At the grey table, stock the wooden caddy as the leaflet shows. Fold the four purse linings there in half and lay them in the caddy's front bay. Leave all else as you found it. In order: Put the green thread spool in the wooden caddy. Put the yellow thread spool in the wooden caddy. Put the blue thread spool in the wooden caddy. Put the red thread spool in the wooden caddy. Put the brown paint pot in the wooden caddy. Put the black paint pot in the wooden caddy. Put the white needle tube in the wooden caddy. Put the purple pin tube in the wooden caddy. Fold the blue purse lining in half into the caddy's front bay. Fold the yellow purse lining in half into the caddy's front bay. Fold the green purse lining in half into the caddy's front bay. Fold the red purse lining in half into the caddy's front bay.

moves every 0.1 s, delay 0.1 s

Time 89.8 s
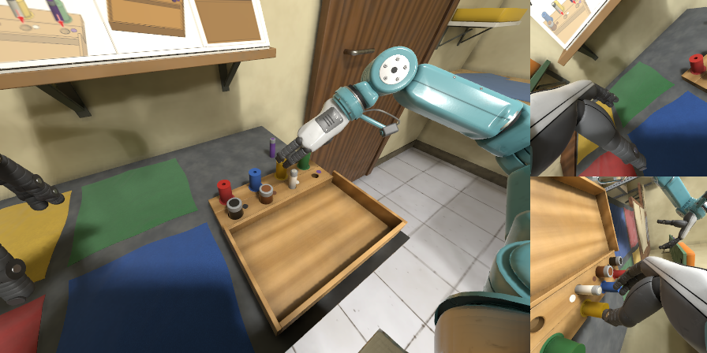C542 R517558334464584540425500434040t515519624i521574625m504574626e612537302 L441539272500600500553500415096t515512623i521394624m504394625e392500212 E468542

R486502544501507500500
R487505544499507501500
R489507540500507501500
R491510535500506500500
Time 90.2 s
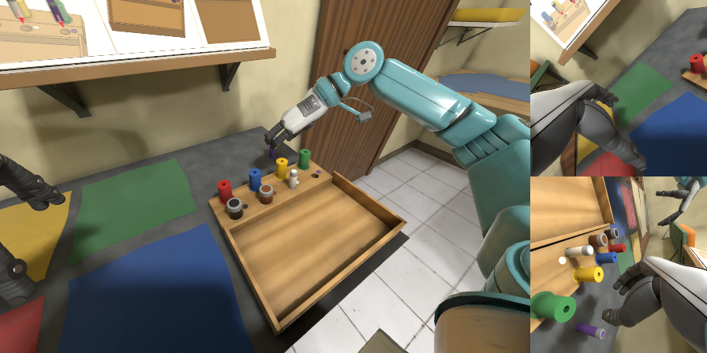C542 R512559353468584543419500441040t515519624i521574625m504574626e602540311 L441540272500600500553500415096t515512623i521394624m504394625e392500212 E468542

R494515531500505500500
R495519526501505500500
R495520519
R495519514
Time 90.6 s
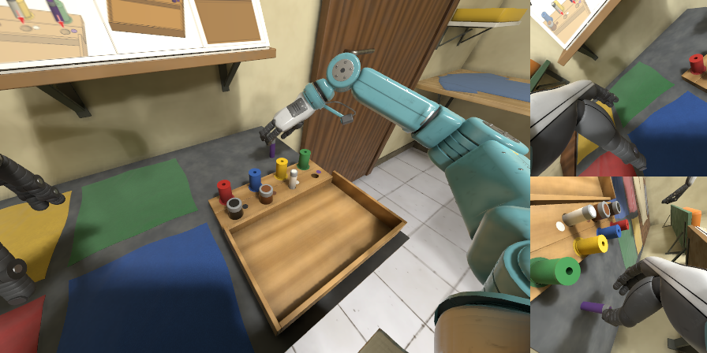C542 R509566365471584546415500447040t515519624i521574625m504574626e595543315 L441540272500600500553500415096t515512623i521394624m504394625e392500212 E468542

R495517510
R496515507
R497511504
R498509502
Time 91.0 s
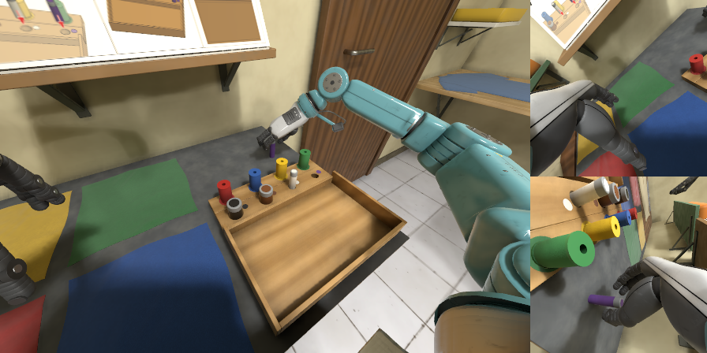C542 R507573369471584546415500447040t515519624i521574625m504574626e592546317 L441540272500600500553500415096t515512623i521394624m504394625e392500212 E468542

hold
hold
R500500500
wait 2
Rt500505500i500495500m500494500
hold
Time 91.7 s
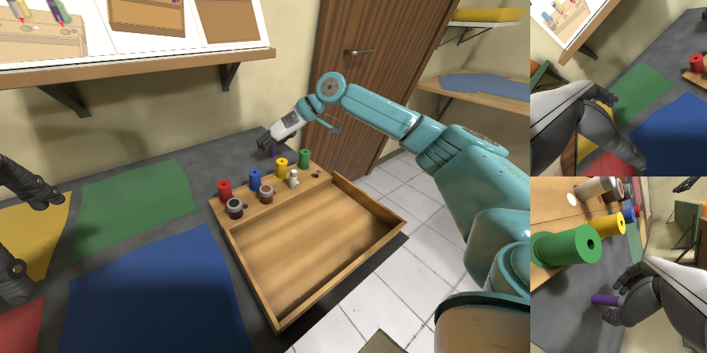C542 R507574369471584547415500447040t515520624i521574625m504574626e592547317 L441540272500600500553500415096t515512623i521394624m504394625e392500212 E468542

Rt500505500i500495500m500494500
Rt500504500i500495500m500494500
Rt500504500i500495500m500494500
Rt500504500i500495500m500494500
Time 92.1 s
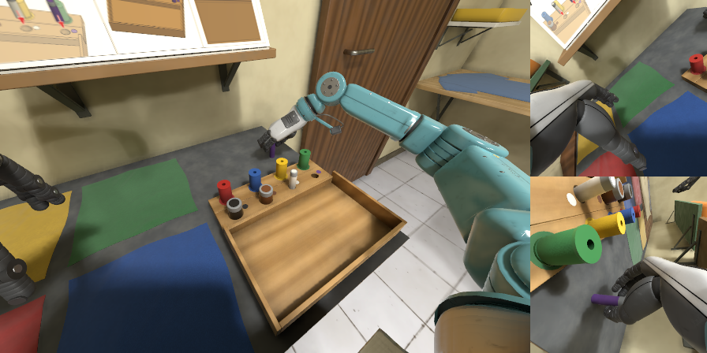C542 R507574369471584547415500447027t515525624i521568625m504567626e592547317 L441540272500600500553500415096t515512623i521394624m504394625e392500212 E468542

Rt500505500i500495500m500494500
Rt500505500i500495500m500494500
Rt500505500i500495500m500494500
Rt500503500i500495500m500494500
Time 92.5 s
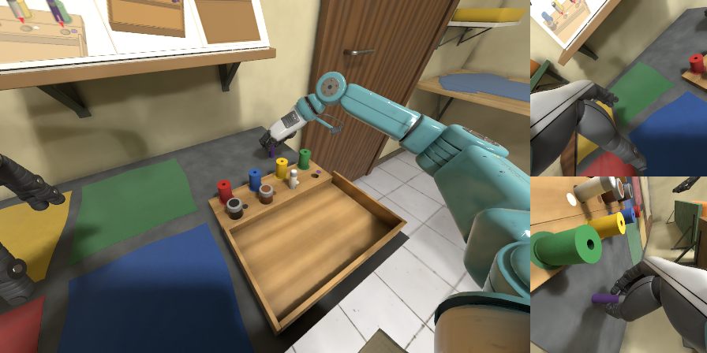C542 R507574369471584547415500447014t515531625i521561625m504559626e592547317 L441540272500600500553500415096t515512623i521394624m504394625e392500212 E468542

Rt500502499i500498500m501498499
Rt500506498i500498499m501498498
Rt501511497i500496498m501497498
Rt501513497i500494498m500496498
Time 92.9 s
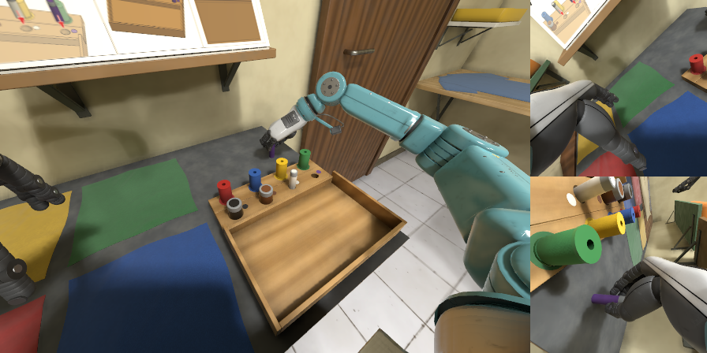C542 R507574369471584547415500447012t515531625i521559625m504557626e592547317 L441540272500600500553500415096t515512623i521394624m504394625e392500212 E468542

hold
Ri499494498m500495498
hold
Rt500509497
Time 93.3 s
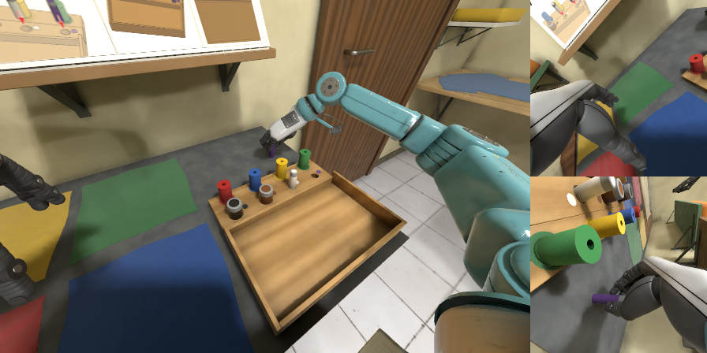C542 R507574369471584547415500447011t516532625i522559625m504557626e592547317 L441540272500600500553500415096t515512623i521394624m504394625e392500212 E468542

Rt500508498i500496499m500496499
R500499500
R501494499
R502487498
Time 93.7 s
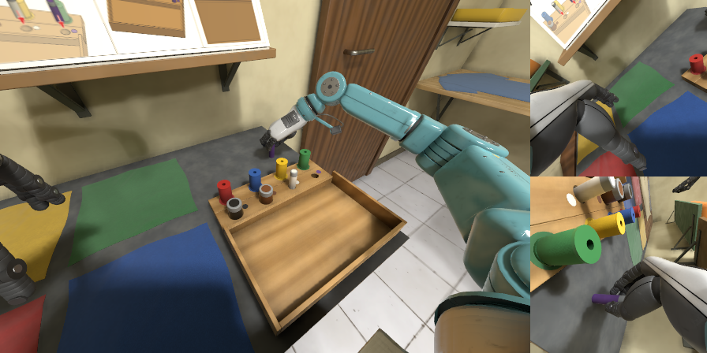C542 R507574369471584547415500447011t516532625i521560626m504557626e592547317 L441540272500600500553500415096t515512623i521394624m504394625e392500212 E468542

R504478495e504489499
R507471491
R515465484
R523464478499500500500
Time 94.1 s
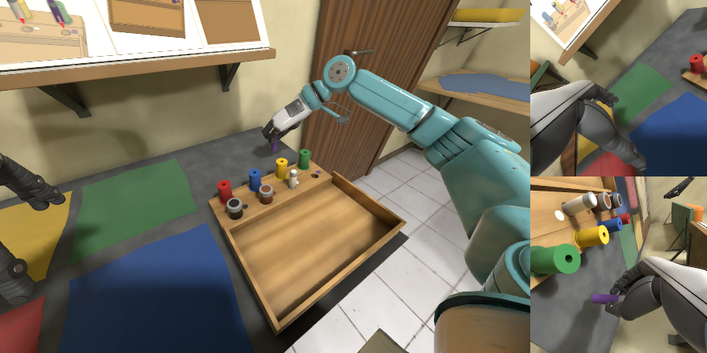C542 R509564366471584547415500447011t516532625i521560626m504557626e593544316 L441540272500600500553500415096t515512623i521394624m504394625e392500212 E468542

R529467474498496499500
R532474471496493499500t500509497i499495498m501496497
R534485467497494499500t500510497i499494498m501495497
R535494464498497499500t500511497i499493498
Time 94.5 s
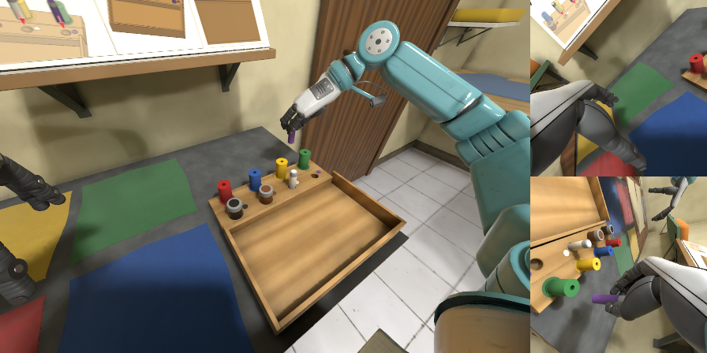C542 R522552355469585543418499443011t516532625i521559625m504557626e602539311 L441540272500600500553500415096t515512623i521394624m504394625e392500212 E468542

R532502466
R527508471499499500500
R518518479
R510527487
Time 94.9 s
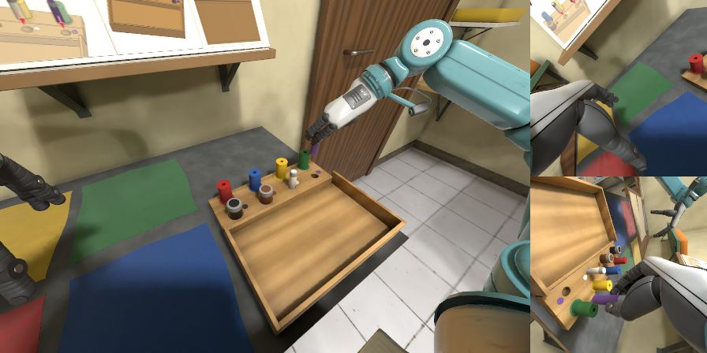C542 R534553342469586541419499441011t516532625i521559626m504557625e616534297 L441540272500600500553500415096t515512623i521394624m504394625e392500212 E468542

R504528494
R502524499
R500518500
R500512500
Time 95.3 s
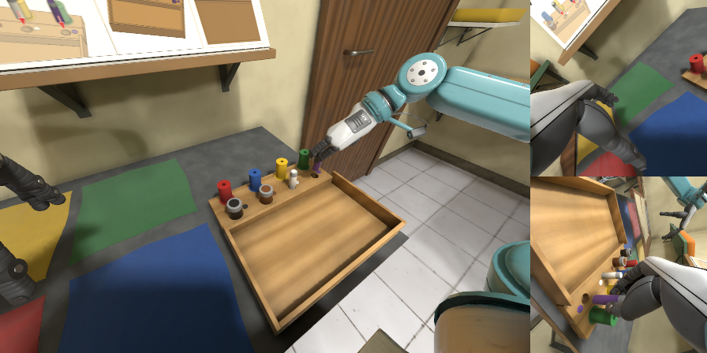C542 R536564339469586541419499441011t516532625i521559626m504557625e620532290 L441540272500600500553500415096t515512623i521394624m504394625e392500212 E468542

R500506500
hold
hold
hold
R500501500499500499500
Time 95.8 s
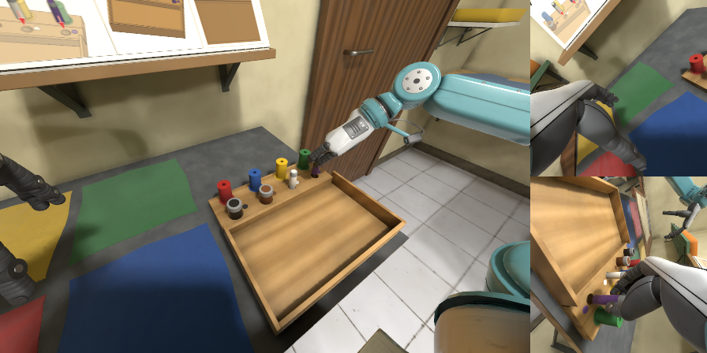C542 R536566339469586541419499441011t516532625i521559626m504557625e621531290 L441540272500600500553500415096t515512623i521394624m504394625e392500212 E468542

R500501501498499498500
R500502501498499497500
R501503501498500497500
R500504500
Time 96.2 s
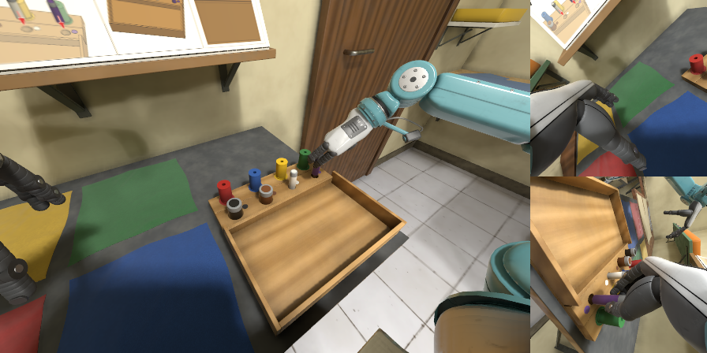C542 R536567339471588539420500440011t516532625i521559626m504557625e620532291 L441540272500600500553500415096t515512623i521394624m504394625e392500212 E468542

R500505500499500500500
R500506500
R500507500
R500507500m500496499
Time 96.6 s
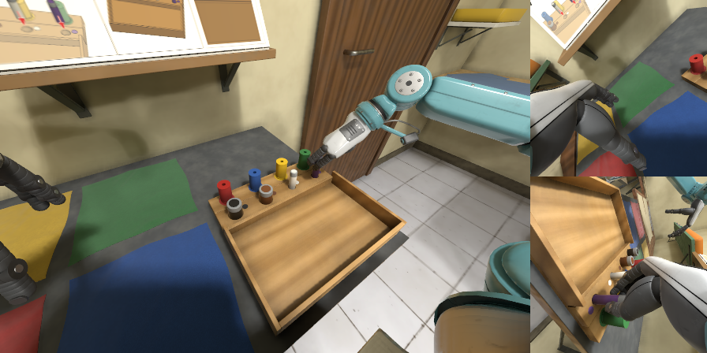C542 R536569339472588537420500440011t516532625i521559626m504557625e619533292 L441540272500600500553500415096t515512623i521394624m504394625e392500212 E468542

R500508500
R500507500
R500506500t501510497i500495498m500496498
Rt500508497i500496498m500497498
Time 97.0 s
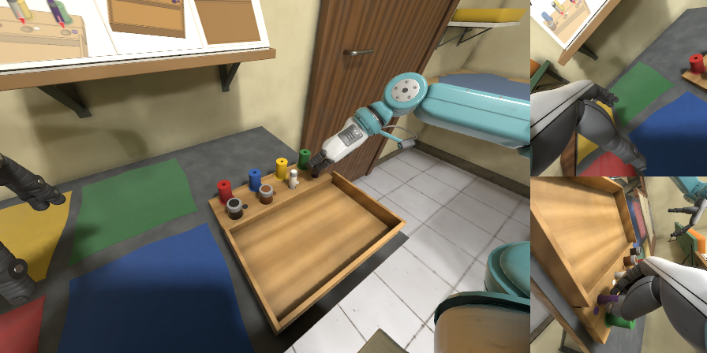C542 R536572339472588537420500440011t515532625i521559626m504557626e619533292 L441540272500600500553500415096t515512623i521394624m504394625e392500212 E468542

R500502499t500508498
Rt501509498i500495498m500497499
hold
Rt501511497i500494498
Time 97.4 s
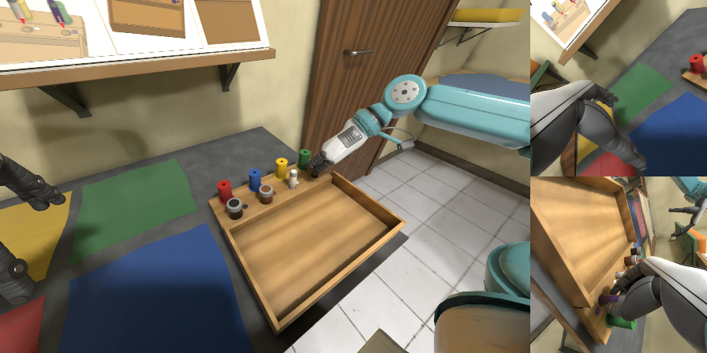C542 R536573339472588538420500440011t515532624i521559625m504557626e620533291 L441540272500600500553500415096t515512623i521394624m504394625e392500212 E468542

Rt501505498i500497499m500498499
Rt500499500i499500500m500500499
Ri500501500m500501500
Rt500499500i500502500m500502500
Rt500498500i500502500m500503500
Rt500497500i500503500m500503500
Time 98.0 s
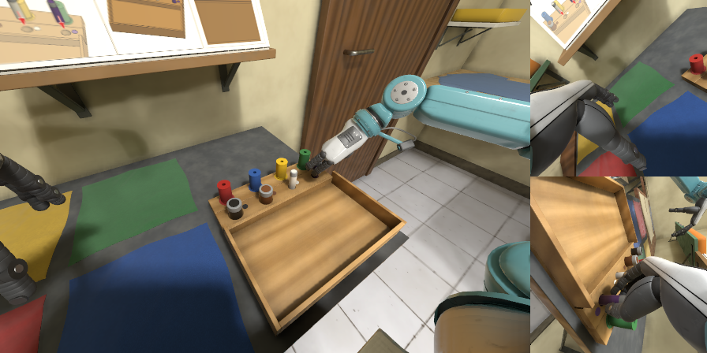C542 R536573339472588537420500440015t515530624i521561625m504559625e620532291 L441540272500600500553500415096t515512623i521394624m504394625e392500212 E468542

Rt500492500i500509500m500511500
Rt500491500i500511500m500513500
hold
hold
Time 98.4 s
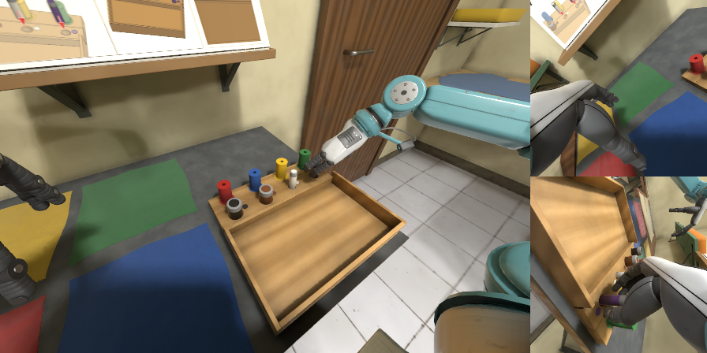C542 R536573339472588537420500440031t515523625i521569625m503569625e620533291 L441540272500600500553500415096t515512623i521394624m504394625e392500212 E468542

Rt500499500
hold
Rm501500500
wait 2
R500491500
R501482500
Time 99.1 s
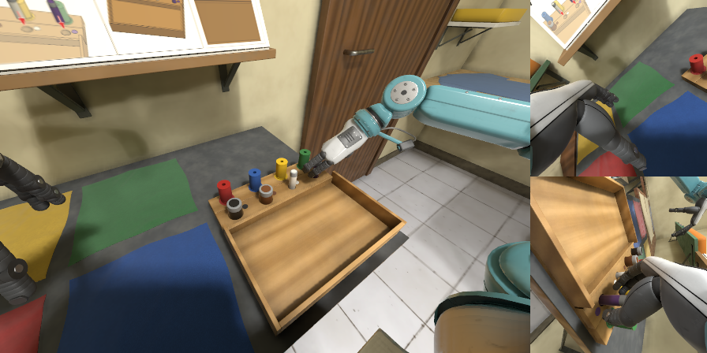C542 R536573339472588537420500440038t515520624i521573625m504573625e620533291 L441540272500600500553500415096t515512623i521394624m504394625e392500212 E468542

R501476500
R500475499
R497476498500503500500
R493479497500507499500
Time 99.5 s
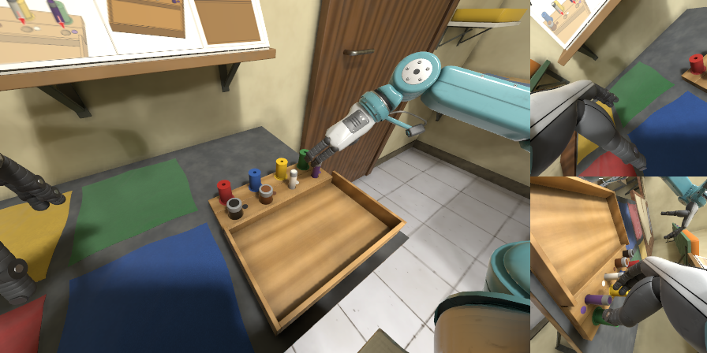C542 R536563339472588538420500441038t515520624i521573625m504573625e619532292 L441540272500600500553500415096t515512623i521394624m504394625e392500212 E468542

R487482495500512499500
R483485493500516500500
R482488492500518501500
R482492492500517501500
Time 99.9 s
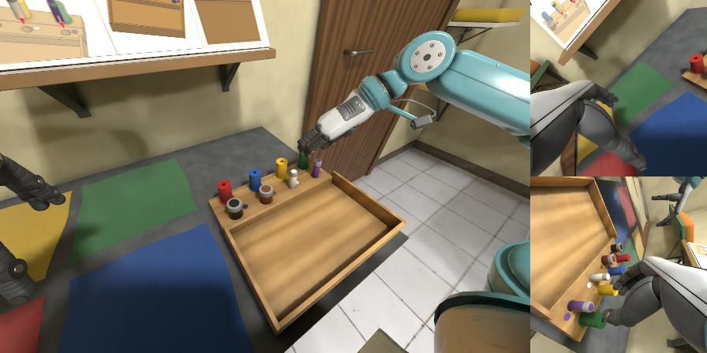C542 R531556337480588542410501457038t515520624i521573625m504573625e618533294 L441540272500600500553500415096t515512623i521394624m504394625e392500212 E468542

R482494493499515502500
R483494494498515503500
R484495493497515503500
R484495493497514502500
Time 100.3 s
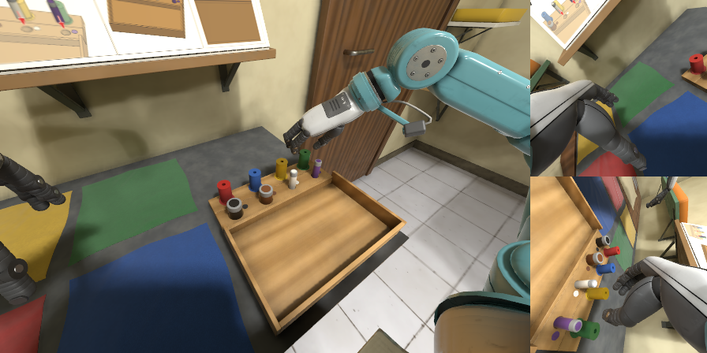C542 R524553334488589545402498478038t515520624i521573625m504573625e616534297 L441540272500600500553500415096t515512623i521394624m504394625e392500212 E468542

R483495493497514501500e486503518
R483496493497515501500e482502519
R483496493497515502500
R483496494496515503500
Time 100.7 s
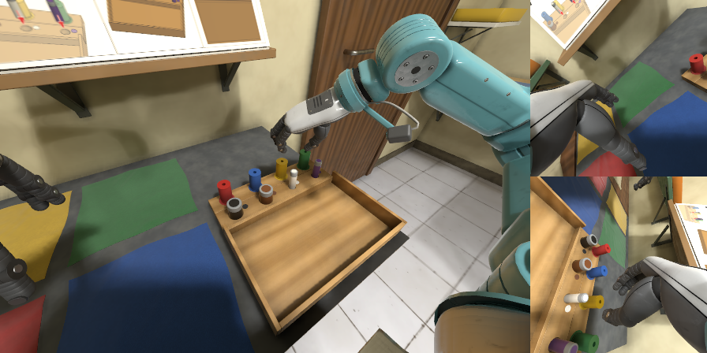C542 R517551331495590543400495499038t515520624i521573625m504573625e610535304 L441540272500600500553500415096t515512623i521394624m504394625e392500212 E468542

R483496494496514502500
R483496493496514502500
R483497493496514502500
R483497493495515502500
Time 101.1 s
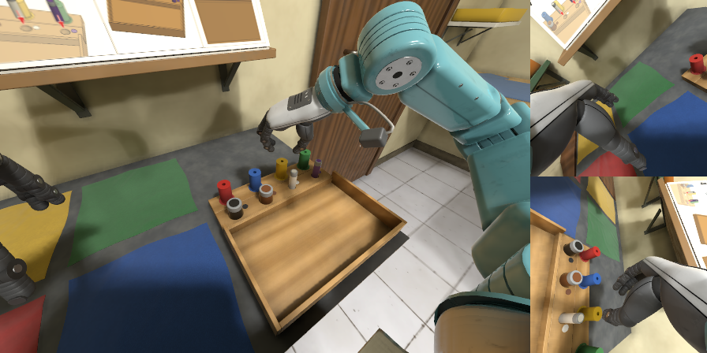C542 R510549328501593538402492520038t515520624i521573625m504573625e600536313 L441540272500600500553500415096t515512623i521394624m504394625e392500212 E468542

R483497493494515502500
R483497493495514502500
R483498494495514502500
R483498493494514503500
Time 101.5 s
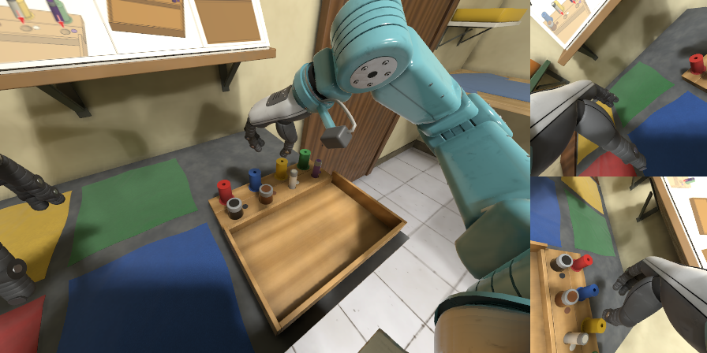C542 R503548325505595530409492541038t515520624i521573625m504573625e587535320 L441540272500600500553500415096t515512623i521394624m504394625e392500212 E468542

R482498493494514503500
R482498493494514503500
R482498493493514503500e476488506
R483499493493514503500e479483503
